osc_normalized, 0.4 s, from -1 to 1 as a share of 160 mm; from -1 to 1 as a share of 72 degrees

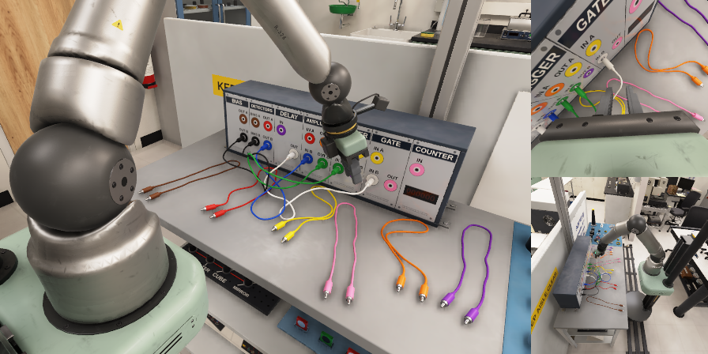R 531 -138 935, 29 -23 -93, -64 -77 -1, 24. Base. Camera -78 -336 1306, 69 50 -53, 59 -81 1

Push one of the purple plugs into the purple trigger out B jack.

[-0.166, -0.365, -0.028, 0.000, 0.000, -0.495, 0.57, 0.000, 0.000, 0.000]
